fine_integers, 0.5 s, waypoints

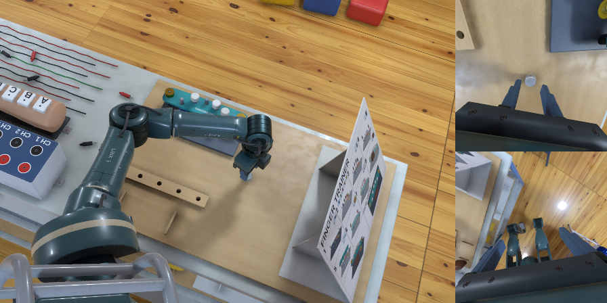R 335 -109 328, 0 0 -100, 0 -100 0, 110. L 472 423 56, 1 1 -100, 83 56 1, 40. Base. Camera 150 -115 1217, 21 45 -87, 95 -31 7
33514,-10889,32762,-31406,26,23,11000,47232,42258,5631,14751,27734,176,3983,0,0,0

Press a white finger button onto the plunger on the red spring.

33513,-10884,32762,-31404,26,20,11000,47114,42159,2760,14758,27713,151,3983,-4,-9,3
